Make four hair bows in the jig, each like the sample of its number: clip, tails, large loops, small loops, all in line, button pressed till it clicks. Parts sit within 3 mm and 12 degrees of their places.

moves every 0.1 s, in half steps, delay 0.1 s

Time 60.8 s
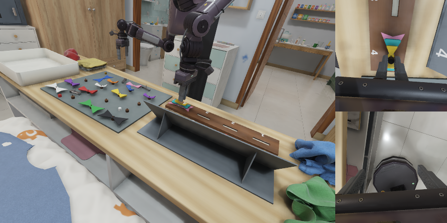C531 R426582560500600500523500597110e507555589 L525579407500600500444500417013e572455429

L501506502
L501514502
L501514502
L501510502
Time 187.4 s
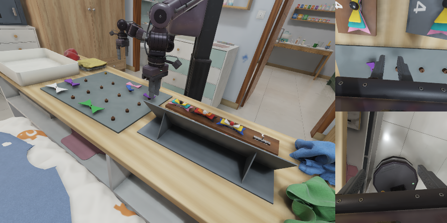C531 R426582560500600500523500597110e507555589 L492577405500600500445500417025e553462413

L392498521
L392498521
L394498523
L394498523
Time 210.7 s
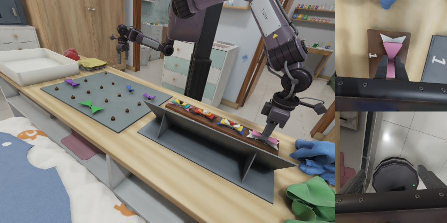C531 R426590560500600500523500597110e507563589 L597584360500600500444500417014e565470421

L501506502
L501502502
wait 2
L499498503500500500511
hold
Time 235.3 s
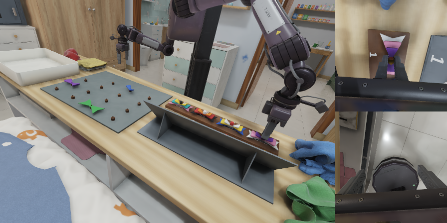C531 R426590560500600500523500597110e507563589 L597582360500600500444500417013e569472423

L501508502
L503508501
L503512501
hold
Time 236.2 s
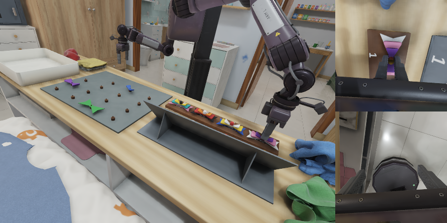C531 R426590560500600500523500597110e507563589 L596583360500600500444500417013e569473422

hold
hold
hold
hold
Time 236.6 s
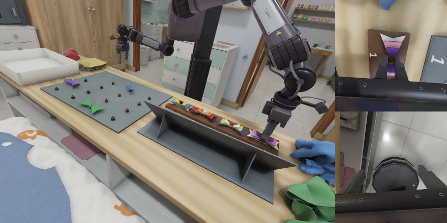C531 R426590560500600500523500597110e507563589 L597583360500600500444500417013e569472423

L501500502
L501504502500500500512
hold
hold
hold
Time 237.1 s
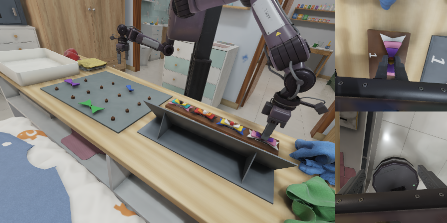C531 R426590560500600500523500597110e507563589 L597583360500600500444500417013e569473423

hold
hold
L501496502
L499488503
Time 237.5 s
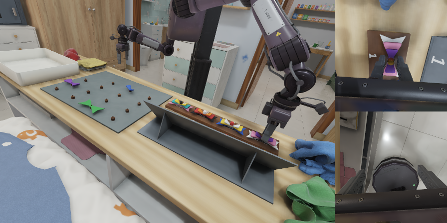C531 R426590560500600500523500597110e507563589 L597583359500600500444500417025e569473423

L499478503
L499478503
L499480503
hold
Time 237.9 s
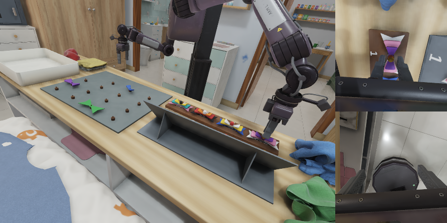C531 R426590560500600500523500597110e507563589 L597580359500600500444500417025e569470423

L502496503
L501498502
L501498502500500500475
hold
hold
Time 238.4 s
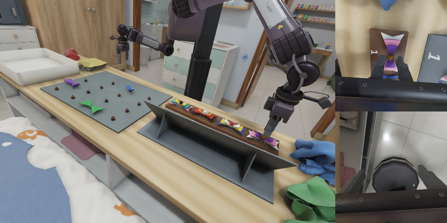C531 R426590560500600500523500597110e507563589 L596579360500600500444500417025e569469424

hold
hold
hold
L501502502
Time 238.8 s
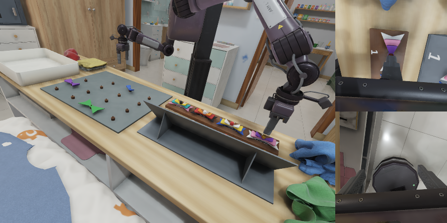C531 R426590560500600500523500597110e507563589 L596579360500600500444500417000e569469424

L501506502
L501510502
L501514502
L501514502
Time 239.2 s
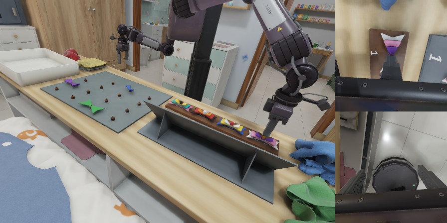C531 R426590560500600500523500597110e507563589 L597581360500600500444500417000e569470423

L499512503
L499516503
L500516500500500500500
hold
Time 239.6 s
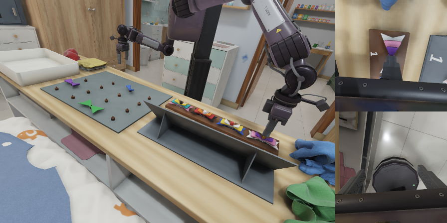C531 R426590560500600500523500597110e507563589 L597581360501600499444500417000e569472423

hold
hold
L499506503
L499498503
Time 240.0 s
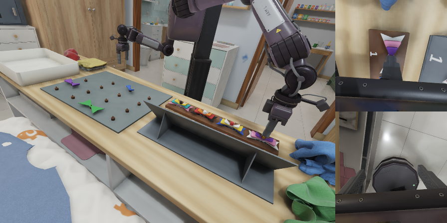C531 R426590560500600500523500597110e507563589 L597581360501600500444500417000e569472423

L499490503
L499482503500500500525
hold
L502492503
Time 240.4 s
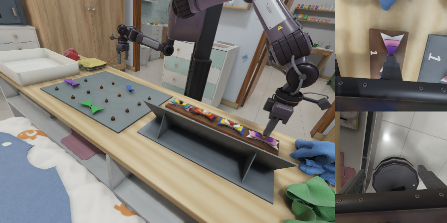C531 R426590559500600500523500597110e507563589 L596579359501600500444500417000e569470423

hold
hold
hold
L499500503
L499508503
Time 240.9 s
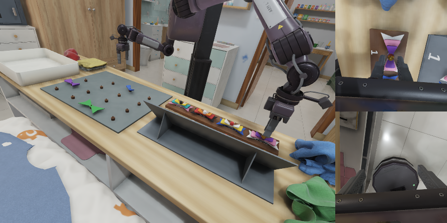C531 R426590560500600500523500597110e507563589 L597579360501600500444500417025e569469424

L501516502
L501518502
L501516502
L501510502
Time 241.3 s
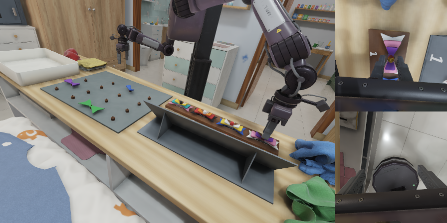C531 R426590560500600500523500597110e507563589 L596581360501600500444500417025e569472423

hold
hold
L501498502498500501482
L501498502
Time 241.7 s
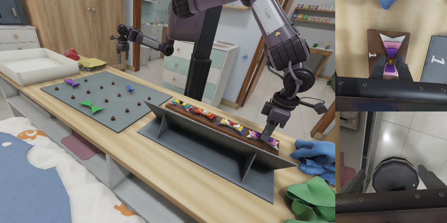C531 R426590560500600500523500597110e507563589 L596583360501600500444500417025e569473423

hold
hold
hold
hold
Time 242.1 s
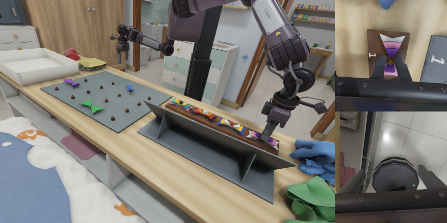C531 R426590560500600500523500597110e507563589 L596583360500600499444500417022e569472423

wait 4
L500498504
hold
hold
hold
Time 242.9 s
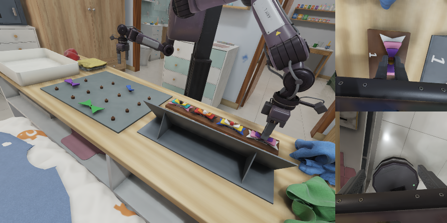C531 R426590560500600500523500597110e507563589 L596583360500600499444500417013e569472423

L501496502
L501494502
hold
L499496503
hold
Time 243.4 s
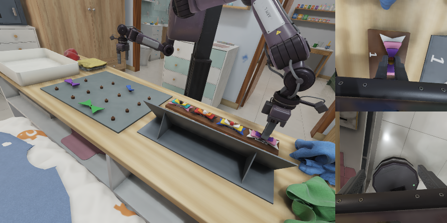C531 R426590560500600500523500597110e507563589 L596583360500600499444500417013e569472423

hold
L501502502
L501504502500500500512
hold
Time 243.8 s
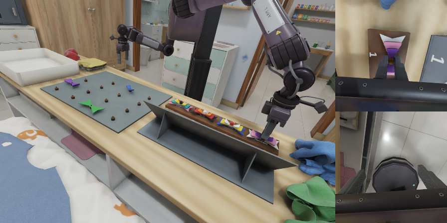C531 R426590560500600500523500597110e507563589 L596583360500600499444500417013e569472423

hold
hold
hold
L501488502
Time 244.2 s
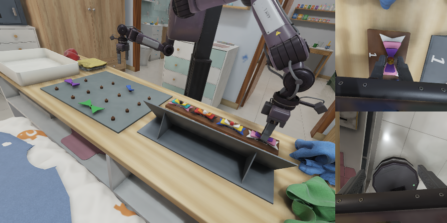C531 R426590560500600500523500597110e507563589 L596583360500600499444500417025e569472423

L501474502
L500454504
L500440504500500500540
L502430503500500500540
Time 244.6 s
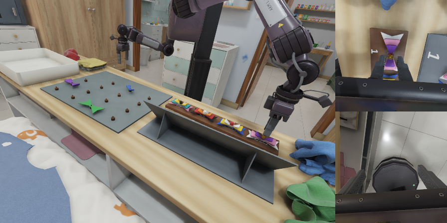C531 R426590560500600500523500597110e507563589 L596576360501600499444500417025e569468424

L498428501501500502540
L501432502500500500540
L501438502500500500540
L501452502501500502540
